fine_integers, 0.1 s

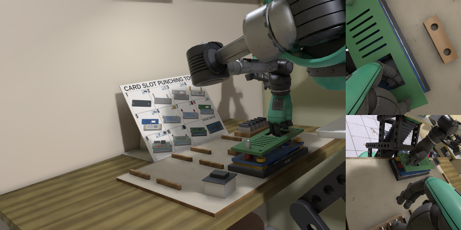R 502 -412 1011, 0 -1 -100, -65 76 0, 30, tips 15 25 124, 24 69 125, 6 69 125, -10 41 66, -21 39 60. L 328 -196 897, 15 -68 -71, 10 -71 70, 14, tips 16 -39 122, 23 -70 126, 5 -66 125, -10 -43 56, -22 -42 51. Base. Camera -220 815 1178, 72 -67 -18, -69 -72 -9
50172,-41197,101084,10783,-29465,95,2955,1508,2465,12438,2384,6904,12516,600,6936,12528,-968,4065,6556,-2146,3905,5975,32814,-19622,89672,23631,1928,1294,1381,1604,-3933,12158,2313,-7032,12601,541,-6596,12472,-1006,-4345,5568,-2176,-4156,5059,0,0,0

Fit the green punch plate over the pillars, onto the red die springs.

50165,-41189,101087,10756,-29465,91,2968,1519,2444,12441,2382,6908,12515,597,6904,12525,-970,4068,6570,-2116,3917,5926,32845,-19367,89108,24253,2019,1259,1521,1670,-3924,12143,2330,-7132,12600,541,-6715,12484,-1013,-4314,5564,-2127,-4133,5078,0,14,3
